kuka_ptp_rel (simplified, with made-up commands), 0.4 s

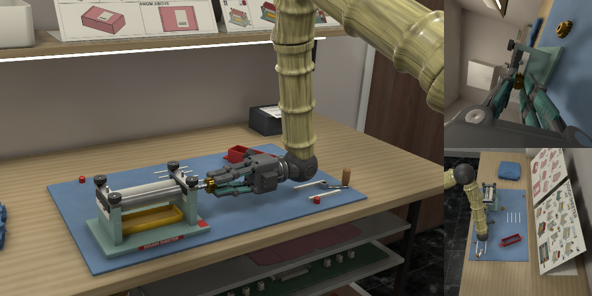R joints 146 57 -66 113 91 -103 95, 361 -725 88, 97 23 -1, 0 0 -100, 18. Torso joints 605. Base. Camera 653 220 562, -28 -89 -37, -96 29 3

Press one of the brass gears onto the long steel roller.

PTP_REL {A1 0.20, A2 -0.25, A3 0.84, A4 0.34, A5 0.39, A6 0.66, A7 -0.12}
GRIP(8.7)
SET_base({forward -0.1, left 0.0, turn_left -0.06})
